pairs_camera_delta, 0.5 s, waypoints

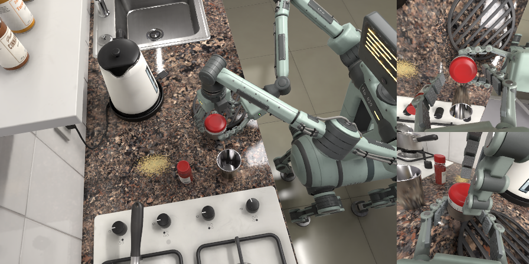R 66 -17 1014, -82 53 21, -39 -79 47, 71. L 53 -37 967, 7 48 88, 86 -48 19, 91. Camera 940, -7 -48 -87

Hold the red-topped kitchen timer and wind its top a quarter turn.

R: position x=+0 y=+0 z=-1 rotation rx=+0.0 ry=-0.1 rz=+0.0 grip=-10 | L: position x=+31 y=+0 z=-74
